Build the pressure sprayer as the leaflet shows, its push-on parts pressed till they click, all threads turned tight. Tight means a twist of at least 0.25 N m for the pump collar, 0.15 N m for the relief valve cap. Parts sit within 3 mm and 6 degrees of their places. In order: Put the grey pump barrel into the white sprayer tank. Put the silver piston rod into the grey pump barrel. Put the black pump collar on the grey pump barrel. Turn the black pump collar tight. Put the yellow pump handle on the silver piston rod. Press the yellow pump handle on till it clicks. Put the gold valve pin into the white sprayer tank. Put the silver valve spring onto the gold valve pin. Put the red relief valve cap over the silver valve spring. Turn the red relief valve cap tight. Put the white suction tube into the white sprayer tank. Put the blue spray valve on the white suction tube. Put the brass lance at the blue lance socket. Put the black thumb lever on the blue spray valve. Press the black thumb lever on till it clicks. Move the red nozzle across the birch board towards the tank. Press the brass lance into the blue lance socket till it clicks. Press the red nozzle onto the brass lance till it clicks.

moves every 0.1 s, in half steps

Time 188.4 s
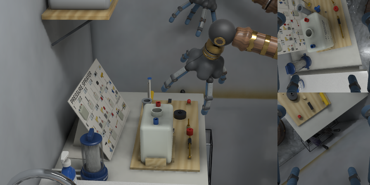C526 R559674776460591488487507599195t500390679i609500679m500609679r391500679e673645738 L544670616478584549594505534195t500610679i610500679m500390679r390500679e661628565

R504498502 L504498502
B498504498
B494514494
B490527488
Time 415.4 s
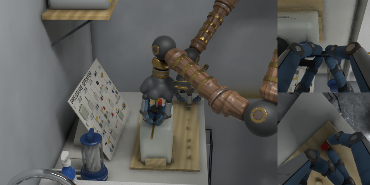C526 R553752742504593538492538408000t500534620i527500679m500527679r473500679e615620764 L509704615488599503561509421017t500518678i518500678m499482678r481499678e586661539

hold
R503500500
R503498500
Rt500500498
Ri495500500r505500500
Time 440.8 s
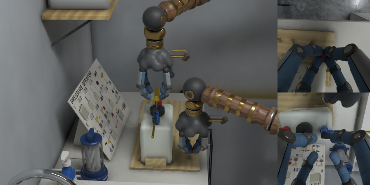C526 R510684629500600501421501439046t500467679i532500679m500533678r468500678e582603703 L544736617502597522564516424010t500514678i515500678m500485679r485499678e635676553

L485440476537500495500
L481446474537500495500
L480450470537500495500
L478454468537500498500
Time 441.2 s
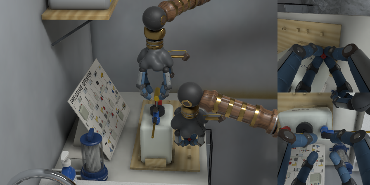C526 R510684629500600501421501439046t500467679i532500679m500533678r468500678e582603704 L541725613506589545564531430010t500514678i515500678m500485679r485499678e637677556

L477460464535500497500e478508518
L475464465537500495500e469502496
L474468464537500495500e465492472
L471472461535500497500e464484454
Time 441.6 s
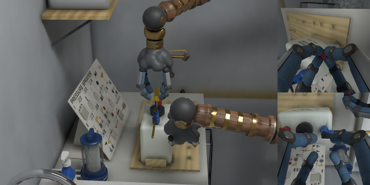C526 R510684629500600501421501439046t500467679i532500679m500533678r468500678e582604704 L534715605509571570566549442010t500514678i515500678m500485679r485499678e632677554

L468476458535500497500e462476440
L468478458537498498500e459472434
L467482457537498498500e454476452
L463486455535498497500
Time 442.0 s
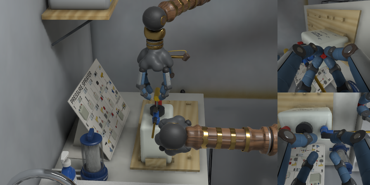C526 R510684629500600501421501439046t500467679i532500679m500533678r468500678e582604704 L526710596511549586567560457010t500514678i515500678m500485679r485499678e624672542

L461488457535498497500
L460490455535498497500
L457494452535500497500
L454496452534500498500e409462465
